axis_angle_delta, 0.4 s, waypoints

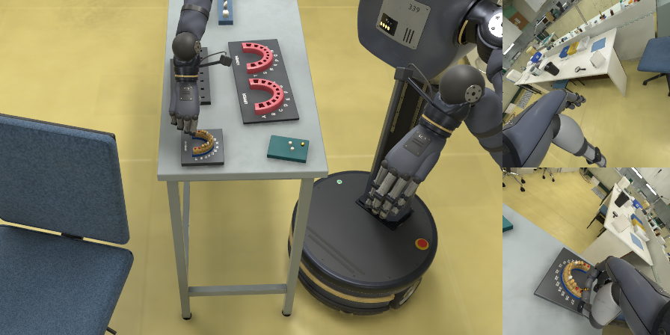R 538 -289 45, -1 0 -100, 69 72 -1, 0, tips 18 35 106, 19 56 108, 6 43 71, -10 41 63, -21 40 57. L 534 298 334, 0 0 -100, -100 0 0, 96, tips 15 12 123, 21 -106 124, 4 -106 125, -13 -107 122, -28 -104 102. Base. Camera 1223 611 1178, -47 -46 -75, -73 69 3

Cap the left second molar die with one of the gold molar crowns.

right position: 0.0 0.0 -0.4; rotation: -0.44 -0.17 0.88 0.3; gripper: 0.1; thumb: 0.0 0.1 -0.1; index: 0.0 -0.1 0.0; middle: 0.0 0.0 0.0; ring: 0.0 0.0 0.0; little: 0.1 0.0 -0.1
left position: 0.1 -0.1 0.0
base: 0.0 0.0 0.0
